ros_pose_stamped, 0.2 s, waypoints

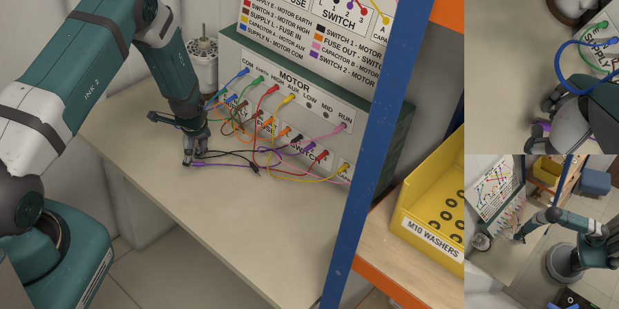R 594 -54 806, -32 4 -95, 94 -12 -32, 14, tips 17 27 106, 17 67 107, 6 44 74. Base. Camera -256 -394 1717, 69 19 -70, 28 -96 1
pose: {position: {x: 0.5944, y: -0.0542, z: 0.8063}, orientation: {x: -0.742, y: -0.651, z: 0.106, w: 0.122}}
gripper: {position: 0.0136}
thumb: {thumb_x: 0.0172, thumb_y: 0.0266, thumb_z: 0.1059}
index: {index_x: 0.0173, index_y: 0.0667, index_z: 0.1073}
middle: {middle_x: 0.0057, middle_y: 0.0437, middle_z: 0.0744}
base: {forward: 0.0000, left: 0.0000, turn_left: 0.000}

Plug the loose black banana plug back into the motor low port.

pose: {position: {x: 0.5937, y: -0.0529, z: 0.8061}, orientation: {x: -0.762, y: -0.630, z: 0.085, w: 0.122}}
gripper: {position: 0.0141}
thumb: {thumb_x: 0.0172, thumb_y: 0.0265, thumb_z: 0.1059}
index: {index_x: 0.0172, index_y: 0.0661, index_z: 0.1070}
middle: {middle_x: 0.0056, middle_y: 0.0439, middle_z: 0.0745}
